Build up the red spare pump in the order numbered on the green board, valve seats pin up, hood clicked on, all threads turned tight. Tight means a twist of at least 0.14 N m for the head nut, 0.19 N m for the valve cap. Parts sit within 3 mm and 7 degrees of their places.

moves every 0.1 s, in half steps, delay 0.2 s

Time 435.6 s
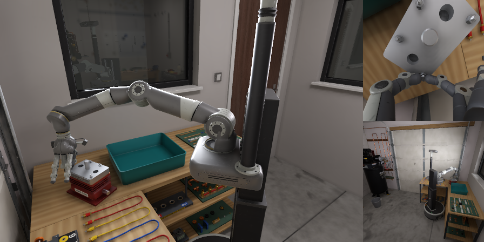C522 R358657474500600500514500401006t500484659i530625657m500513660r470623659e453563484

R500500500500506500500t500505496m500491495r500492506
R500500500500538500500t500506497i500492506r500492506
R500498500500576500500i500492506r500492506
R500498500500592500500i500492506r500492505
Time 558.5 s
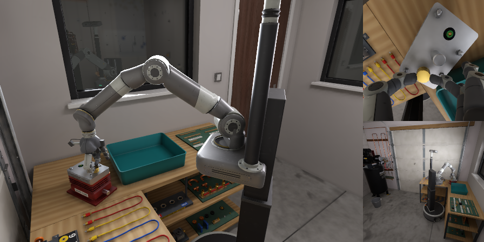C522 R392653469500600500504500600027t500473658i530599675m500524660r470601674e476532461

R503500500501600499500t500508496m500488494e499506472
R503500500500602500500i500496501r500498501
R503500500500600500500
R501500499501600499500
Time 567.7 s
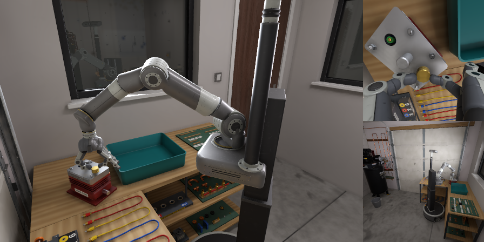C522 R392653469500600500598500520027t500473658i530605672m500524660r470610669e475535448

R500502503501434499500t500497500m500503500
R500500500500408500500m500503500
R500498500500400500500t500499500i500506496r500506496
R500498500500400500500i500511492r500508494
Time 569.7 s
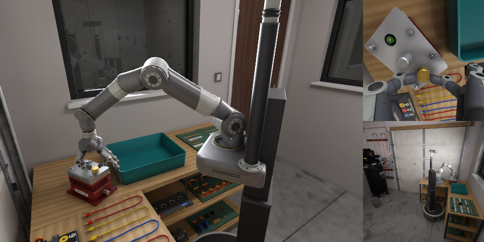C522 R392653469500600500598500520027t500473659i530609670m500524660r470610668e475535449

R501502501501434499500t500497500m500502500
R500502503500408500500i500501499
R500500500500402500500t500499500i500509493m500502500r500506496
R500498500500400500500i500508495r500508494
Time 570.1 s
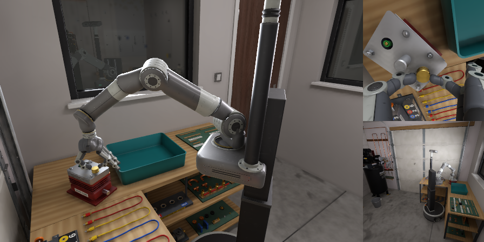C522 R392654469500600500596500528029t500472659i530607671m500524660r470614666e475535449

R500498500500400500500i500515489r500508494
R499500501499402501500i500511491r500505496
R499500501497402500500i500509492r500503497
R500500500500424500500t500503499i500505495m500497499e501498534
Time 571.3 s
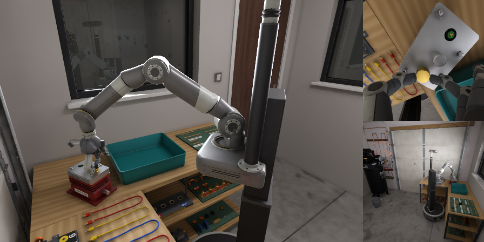C522 R392654469500600500496500600027t500473658i530616664m500523660r470615665e476532463

R501500501500594500500t500517491i500492505m500476487r500493504
R503500500500600500500t500515492i500492505m500479489
R501500499501600499500t500513493i500492505m500482491r500494504
R501502499501602499500t500512494i500491504m500483492r500493504
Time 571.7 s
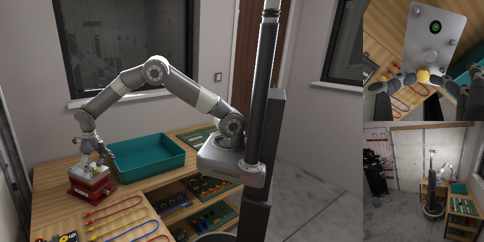C522 R392654469500600500547501588027t500473659i530606670m500523660r470607671e476533457

R500502500500600500500t500511495i500493504m500485493r500495503
R500500500500600500500i500495502r500498501
R500500500500576500500t500505498i500500501m500492497r500501499
R500500500500532500500t500500499i500503498m500499500r500502499
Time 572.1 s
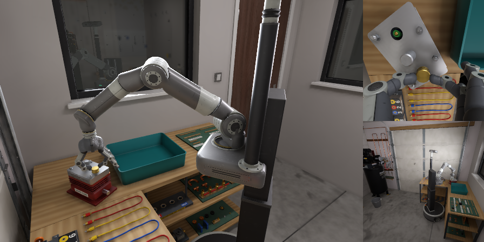C522 R392654469500600500592500538027t500473659i530597675m500523660r470600674e475534451

R500502500500482500500t500498500m500501500
R499502501500436500500t500497500m500503500
R499500501500408500500t500497500
R501498501500400500500
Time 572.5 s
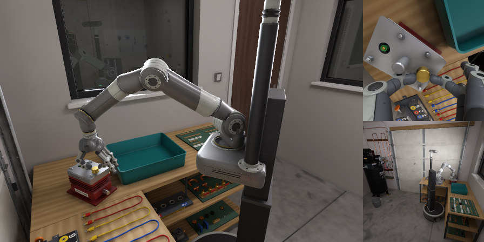C522 R392654469500600500599500512028t500472659i530598675m500523660r470602673e475535448

R501498501500400500500t500499500i500510495r500509494
R500500500500402500500t500501500i500518489r500514491
R497500500500402500500t500501499i500519488r500517488
R499500501500402500500i500514490r500512491
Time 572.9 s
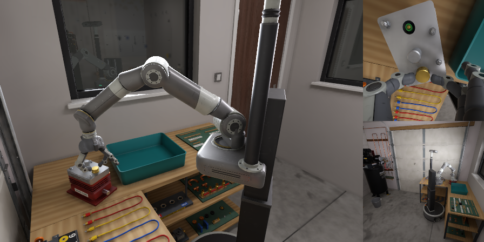C522 R392654469500600500557500582033t500470659i530604671m500526660r470606671e475533457

R500498500500424500500t500503499i500510492m500496499r500509492
R500498500500464500500t500510496i500501499m500485493r500504497
R500500500500514500500t500502499i500504497m500497499r500505496
R501502501499564499500t500510496i500498502m500485493r500501499e498502489
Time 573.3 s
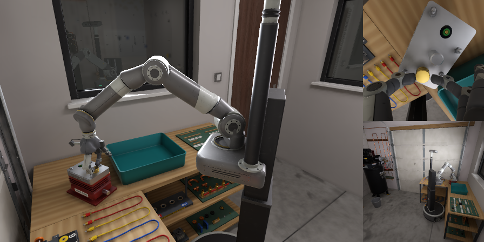C522 R392654469500600500500500600031t500471658i530621660m500526660r470620661e475533461

R503502500500594500500t500519490i500492506m500472483r500496503
R503502500500602500500t500524487i500493506m500466477r500492506
R501502499500602500500t500522487i500492506m500467478r500492506
R501502499500600500500t500522488i500492506m500468480r500495504
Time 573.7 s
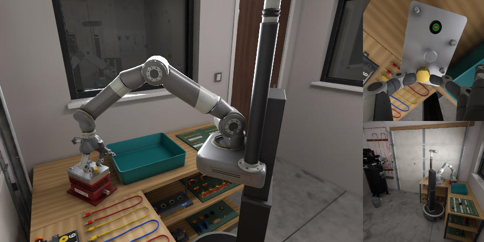C522 R392654469500600500538500593028t500472658i530620661m500523659r470620661e475533459

R501502499501600499500t500520489i500492505m500470482r500498501
R501502499501600499500t500518490i500492505m500473484
R500502500500578500500t500510495i500499501m500485493
R500502500t500500499i500505497m500499500r500501500
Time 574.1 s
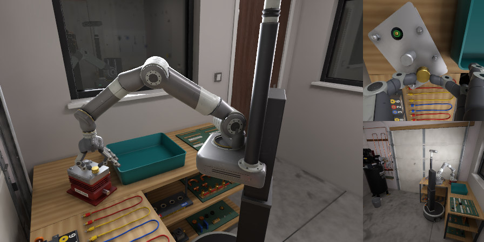C522 R392653469500600500592500539027t500473658i530610668m500523660r470609670e475534451

R500502500501482499500t500498500m500501500
R500502500501434499500t500497500m500503500
R499502501500408500500
R500498503500402500500t500499500i500506495r500507495
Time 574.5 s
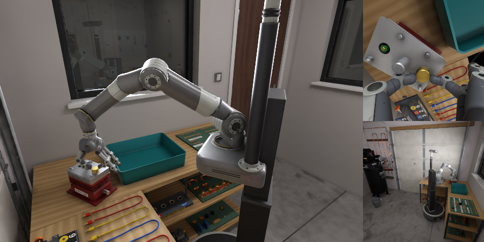C522 R392654469500600500598500519028t500472658i530612667m500524660r470609669e475535449

R500498500500400500500i500509493r500510492
R500500500500400500500t500501500i500509492r500512491
R499500501499402499500i500507494r500509493e502496544
R499498501499402499500r500509492
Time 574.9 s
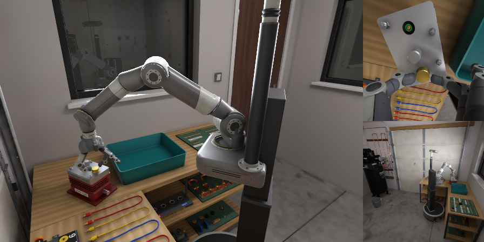C522 R392654469500600501565500576032t500470658i530617663m500526660r470615666e475533454

R499498501499424501500t500501500i500503498m500499500
R501500499499464501500t500507497i500498501m500490496r500500499
R501500499500514500500t500503500i500501499m500497500r500501499
R501500501500564500500t500506498i500499501m500492497r500499501
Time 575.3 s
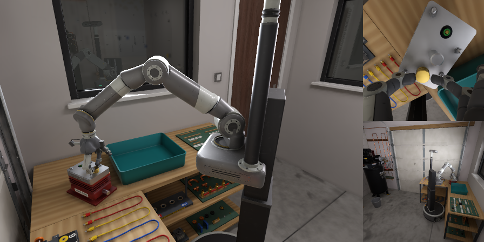C522 R391654470500600500500500600032t500471658i530624657m500526660r470623658e475533463

R501500501500594500500t500514493i500495504m500479489r500496504
R501500501500602500500t500522487i500493506m500467478r500492506
R500500500500602500500i500492506m500468479r500492506
R500500500500600500500t500522488i500492506m500468480r500492506
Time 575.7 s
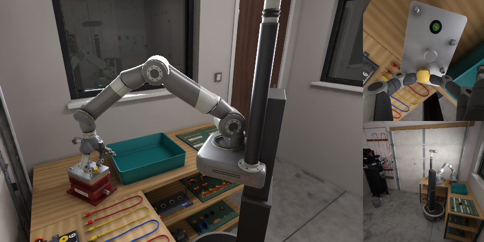C522 R392654469500600500538500592027t500473658i530623659m500523659r470623659e475533459

R500500500501600499500t500520489i500492506m500471483r500492505
R500502500501600499500t500518490i500492505m500474485r500492505
R500502500500576500500t500515492i500492505m500477488r500492505
R501502501500534500500t500513493i500492505m500479489r500492505
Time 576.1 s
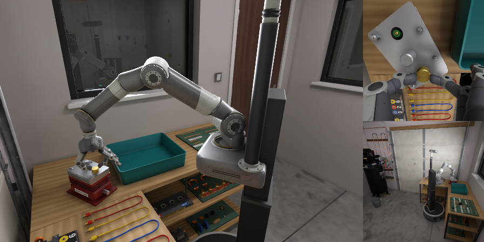C522 R392654469500600500592500538027t500473658i530613666m500524660r470612666e475534450

Rt500512494i500492505m500482491r500492505
Rt500511494i500492504m500483492r500491504
Rt500510495m500484493r500492504
Rt500505498i500499500m500492497r500499501
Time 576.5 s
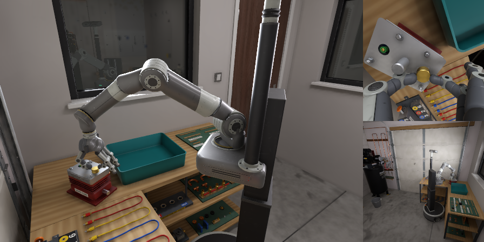C522 R392654469500600500600500504027t500473658i530603673m500524660r470603672e475536447

Rt500501500i500505498m500499500r500505498
R501500501500476500500t500498500m500501500
R501500501500440500500t500497500m500503500
R500502500500420500500
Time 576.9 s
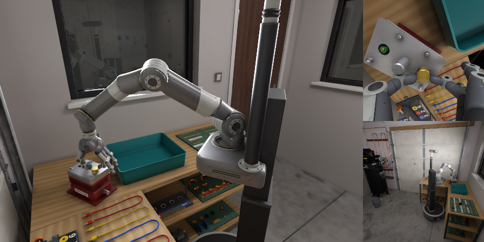C522 R392654469500600500600500504027t500473659i530600674m500523660r470599675e475536447

R499500501500414500500
R499498501500412500500i500510493r500512493
R500498500500412500500t500500499i500513491r500516490
R500500500500434500500t500507499i500520485m500495500r500520485
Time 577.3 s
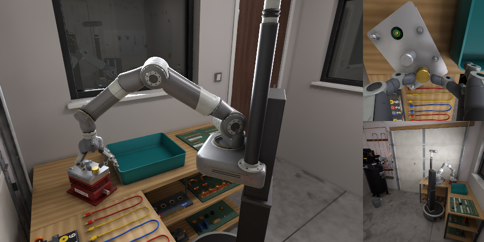C522 R392654469500600500583500556032t500471659i530603673m500526660r470602673e475534452

R500500500499468499500t500506500
Rt500502500m500495500r500508493
R501500501500500500500t500500499m500499499
Rt500509495i500497502m500485492r500498502
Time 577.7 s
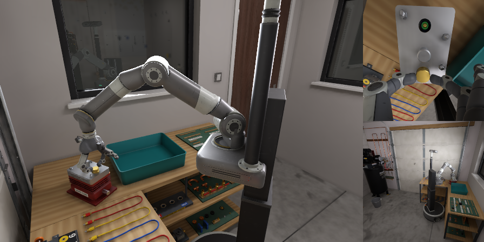C522 R392654469500600500547500588028t500473659i530622659m500524660r470621660e475533457

Rt500518490i500493506m500473483r500494505
Rt500525486i500493506m500464475r500493506
Ri500492506r500492506
Rt500525485i500492506m500463474r500492506
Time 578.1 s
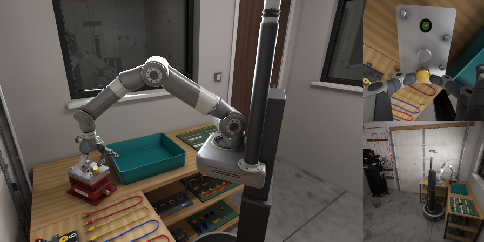C522 R392654469500600500546500589027t500473658i530620661m500523660r470621660e475533457

R501500501500524500500i500492506r500492506
R503500500500568500500i500492505r500492505e498502483
R501502499501598499500i500492505r500492505
R501502499501606499500i500492505r500492505
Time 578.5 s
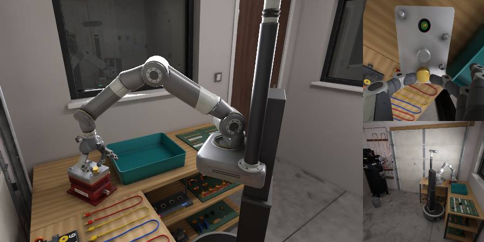C522 R392654469500600500553500585027t500473659i530612667m500523661r470613666e475533457

R501500499501582499500i500492505r500492505
R501500499500538500500i500493504r500492504
hold
Rm500464475r500496502
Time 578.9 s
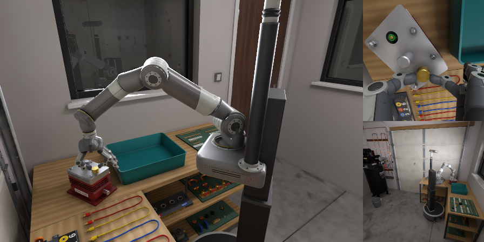C522 R392654469500600500595500530027t500473659i530602673m500523661r470603672e475534450

Rm500465476r500496501
Rt500513494m500480490r500499501
Rt500499500i500501500m500499500r500502499
Rt500498500m500501500
Rt500497500m500503500r500501499
Rt500496500i500499500m500504500
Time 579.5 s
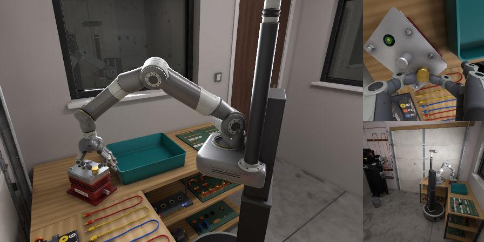C522 R392654469500600500596500527027t500472659i530599675m500523661r470598675e475534449

Rt500498500i500510494r500511494
R500500500t500500499i500513492r500516491
Ri500515491r500516490
R499500501500476500500t500501499i500512491r500515490
R500500500500434500500i500510492r500512491
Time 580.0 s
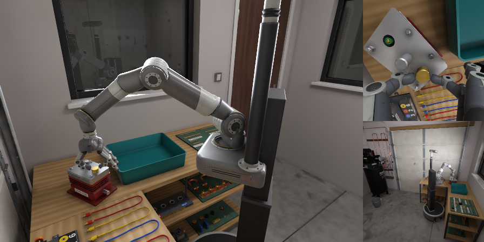C522 R392654469500600500596500526033t500470659i530607671m500526661r470606670e475535449

R500500500500406500500t500501500i500510492r500508493
R501500501500398500500i500507494r500503497
R499500501500420500500t500505500m500494499r500503497
R500498500500460500500i500502498
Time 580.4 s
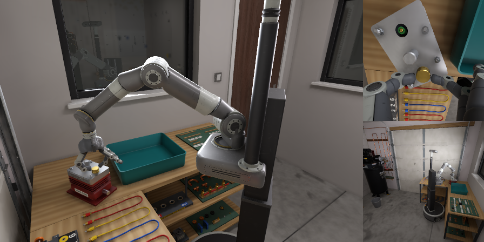C522 R392654469500600500576500565033t500470658i530620661m500527661r470621660e475534454

Rt500501500
R501500501t500503498i500500501m500493497
Rt500512493i500494505m500479488r500501499
R500500500500500500500t500521488i500493506m500468478r500497502
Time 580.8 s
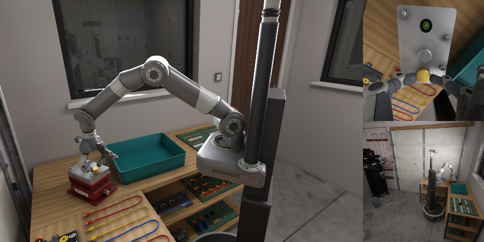C522 R392654469500600500546500589027t500473659i530624657m500524661r470620661e475533457

Rt500524486i500490508m500464475r500494505
Rt500525485i500494505m500463474r500494505
Ri500496503r500496503
R501500501500508500500i500498502m500462473r500496502
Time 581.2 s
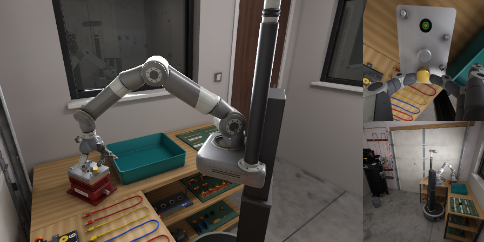C522 R392654469500600500547500588027t500473658i530614666m500523660r470614666e475533457

R501500501500522500500i500498502r500497502
R500500500500524500500
R500500500501514499500m500463474r500495503
Rt500524485i500497502m500464475r500496502
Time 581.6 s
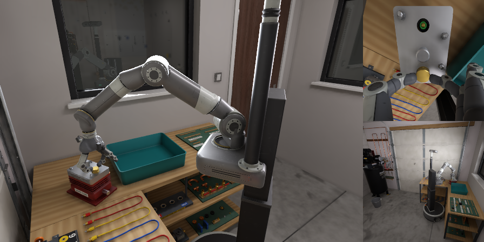C522 R392654469500600500553501585026t500473659i530610669m500523661r470609670e475533457

Rt500524486i500496503m500465476r500497502
R500500500500506500500t500523486m500466477r500496502
R500500500500520500500i500499500
R501500499500546500500t500522487i500502498m500467478r500498501
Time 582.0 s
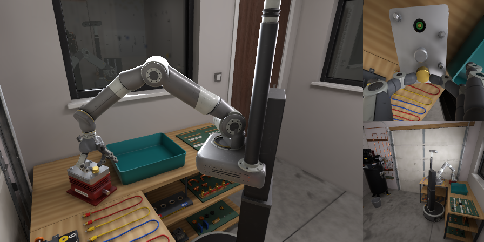C522 R392654469500600500556500583026t500473659i530607671m500523661r470605672e475533456

R501500499500548500500i500503498r500497501
R500500500500528500500i500497501
hold
Ri500496502m500467479r500496502
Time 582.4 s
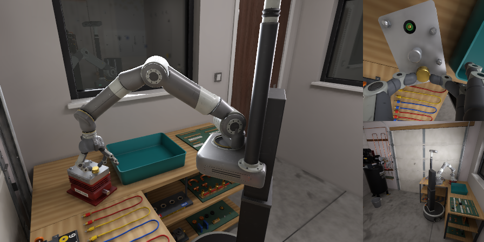C522 R392654469500600500573500568027t500473659i530606671m500523661r470601674e475533454

Ri500495502r500496502
Rt500512494i500498501m500482491r500498501
Rt500499500i500501499m500499500r500502499
Rt500498500i500503499m500501500
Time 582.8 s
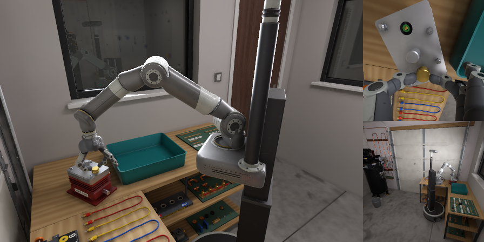C522 R392654469500600500576500565027t500473659i530601673m500523661r470597676e475533454

Rt500497500m500503500
R500502500t500495500m500505500
Rt500496500i500505497r500507496
Rt500499499i500513491r500516490
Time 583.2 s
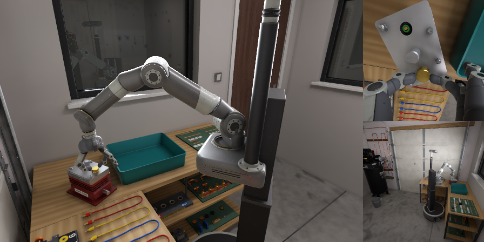C522 R392654469500600500576500564030t500471659i530603673m500525661r470598675e475534453

Ri500514490m500501499r500516490
R509490510t500501499i500514489r500516489
R525474526500498500500i500510492r500512491
R544470547t500499500i500508494m500502500r500509493
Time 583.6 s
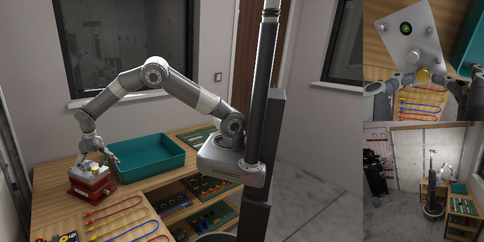C522 R392654469500600500576500564035t500469658i530615665m500528661r470613666e475534453

R563482565500496500500
R572496575r500502498e534460542
R576504577501496499500
R578508575
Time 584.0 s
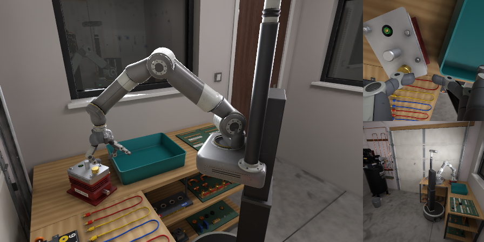C522 R403649481499600500575501566037t500469658i530625657m500529660r470624657e481525458

R578508573499498499500r500501499
R576508574499496499500
R578508575
R579508571501498499500
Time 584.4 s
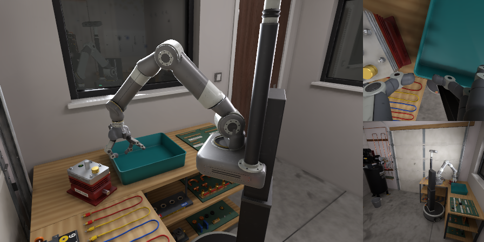C522 R420651498499600500573501568037t500469658i530625657m500529660r470624657e488518467

R579508571501496499500
R579508571
R581508570500498500500
R581506570500496500500
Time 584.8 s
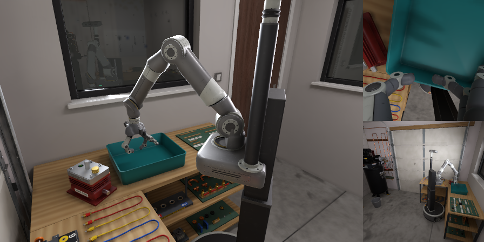C522 R438653515500600500571500570038t500468658i530625657m500529660r470624657e495513475

R582508569
R581508567501498499500
R582508566500496497500
R584508567
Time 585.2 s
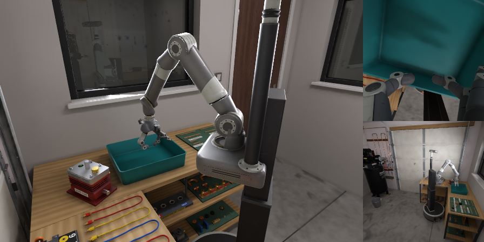C522 R456655530499600500570501572038t500468658i530625657m500529660r470624657e501511484

R585508566500498500500
R587508565500496500500
R587508565
R585508563501496499500e535502546
